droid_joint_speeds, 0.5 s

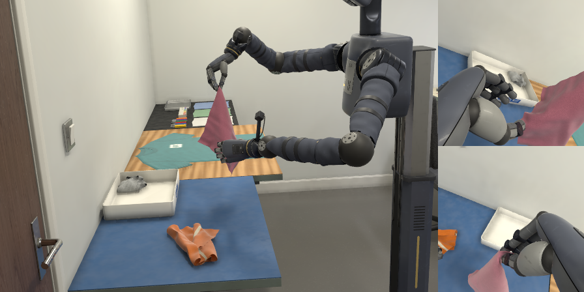R joints 80 42 -58 105 67 -79 64, 578 -105 443, -2 38 -93, 100 3 -1, 0, tips 15 42 124, 22 52 126, 5 45 124, -12 47 121, -28 49 109. L joints 36 50 -61 106 37 -8 98, 548 66 264, 9 -95 -28, -100 -9 0, 35, tips 15 -22 124, 21 -72 125, 4 -71 125, -12 -71 121, -27 -74 109. Torso joints 821. Base. Camera 556 1844 748, 2 -97 -26, -100 0 -6

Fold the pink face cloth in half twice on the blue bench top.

[0.00, 0.00, 0.00, 0.00, 0.00, 0.00, 0.00, 1.00, 0.000, 0.000, 0.000, 0.000, 0.000, 0.000, 0.000, 0.000, 0.000, 0.000, 0.000, 0.000, 0.000, 0.000, 0.000, -0.18, -0.02, 0.08, -0.08, -0.06, 0.15, -0.02, 0.64, 0.000, 0.000, 0.000, 0.000, 0.000, 0.000, 0.000, 0.000, 0.000, 0.000, 0.000, 0.000, 0.000, 0.000, 0.000, 0.000, 0.000, 0.000, 0.000]
